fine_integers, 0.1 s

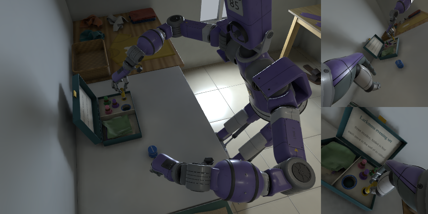R 618 -297 96, 0 0 -100, 100 0 0, 9, tips 15 34 124, 25 56 126, 6 61 125, -10 43 56. L 555 289 188, 15 -21 -97, -55 79 -26, 13, tips 15 -27 124, 15 -67 126, 6 -44 74, -10 -40 66. Base. Camera 640 713 971, -15 -68 -72, -96 27 -5
61819,-29653,9575,-22237,-22187,6,945,1452,3401,12431,2482,5566,12571,590,6125,12515,-1012,4299,5590,55461,28912,18842,-9117,28991,-3840,1342,1490,-2672,12448,1537,-6665,12565,641,-4362,7428,-981,-4038,6605,0,0,0

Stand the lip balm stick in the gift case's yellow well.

61828,-29635,9475,-22210,-22161,-179,0,1720,4882,11937,2262,4793,12295,568,5345,12210,-1010,4303,5585,55460,28907,18853,-9117,28993,-3841,1360,1513,-2652,12384,1495,-6739,12571,634,-4354,7348,-984,-3962,6571,-3,1,1
